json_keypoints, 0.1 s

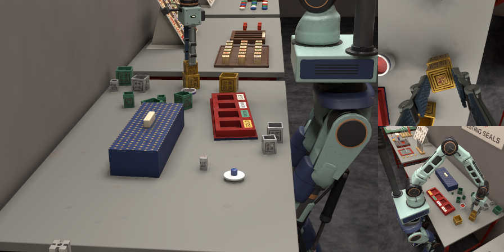R 440 -238 112, 1 0 -100, 37 -93 1, 41. Base. Camera 212 1762 614, 11 -93 -35, -99 -11 -3
{"arm": {"points": [439.4, -237.9, 231.8, 429.2, -210.0, 111.5, 451.6, -266.8, 112.0]}, "base": [0.0, 0.0, 0.000]}

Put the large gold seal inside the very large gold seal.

{"arm": {"points": [439.2, -238.1, 232.7, 430.7, -214.5, 112.6, 449.6, -262.6, 112.9]}, "base": [0.0, 0.1, 0.000]}
